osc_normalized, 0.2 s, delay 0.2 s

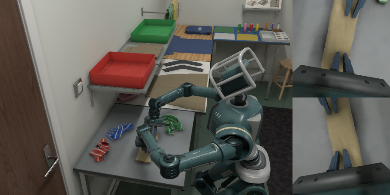R 487 -46 36, 0 34 -94, 100 1 0, 12. L 487 89 36, 0 -34 -94, -100 -1 0, 12. Base. Camera 179 1236 1095, 22 -83 -51, -97 -24 -3

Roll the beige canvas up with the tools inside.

[0.059, 0.001, -0.002, 0.000, 0.000, 0.000, 0.78, 0.061, 0.000, -0.005, 0.000, 0.000, 0.000, 0.79, 0.000, 0.000, 0.000]
